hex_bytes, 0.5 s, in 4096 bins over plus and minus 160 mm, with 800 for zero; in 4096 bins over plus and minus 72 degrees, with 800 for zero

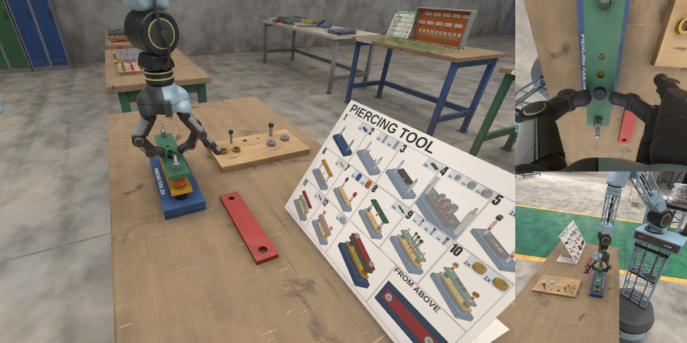R -209 353 635, 0 100 1, 91 -1 41, 27, tips 0 -28 157, 30 97 175, 0 23 160, -30 109 170. Base. Camera 471, 1 54 84, 100 -1 0

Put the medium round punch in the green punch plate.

8F19F968A800800800C9C80081680C8008BB7758008008008008607AA800800800
